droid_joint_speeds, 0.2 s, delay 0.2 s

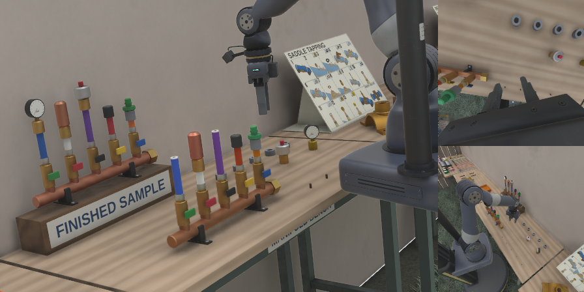R joints -21 24 97 1 59 -21, 426 141 200, -1 1 -100, 66 -75 -1, 42. Torso joints 507. Base. Camera -971 1297 562, 79 -57 -24, -60 -79 -13

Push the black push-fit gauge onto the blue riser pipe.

[0.57, 0.22, -0.15, 0.04, -0.10, -0.94, 0.62, 0.000, 0.000, 0.000, 0.00]
